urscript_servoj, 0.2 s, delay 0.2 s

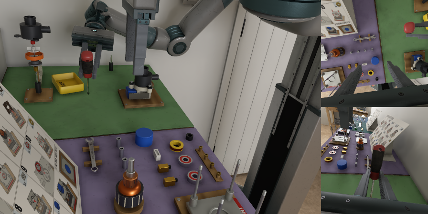R joints 29 15 -10 88 73 -83 117, 675 -85 149, 21 84 -50, 98 -20 8, 26. L joints 83 26 -84 104 84 -94 77, 577 78 242, 0 0 -100, -1 -100 0, 80. Torso joints 870. Base. Camera 734 712 484, -31 -82 -48, -95 30 10
servoj([0.5008, 0.2649, -0.1728, 1.5316, 1.2714, -1.4442, 2.0405]) # right
rq_move(203) # right
servoj([1.4529, 0.4578, -1.4632, 1.8222, 1.4741, -1.6444, 1.3474]) # left
rq_move(96) # left
set_torso([0.870])
set_base([0.000, 0.000, 0.0000])

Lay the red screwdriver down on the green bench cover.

servoj([0.6642, 0.2840, -0.4347, 1.5360, 0.9762, -1.6153, 2.1976]) # right
rq_move(222) # right
servoj([1.4494, 0.4700, -1.4637, 1.8334, 1.4782, -1.6487, 1.3543]) # left
set_base([0.000, 0.000, -0.0002])
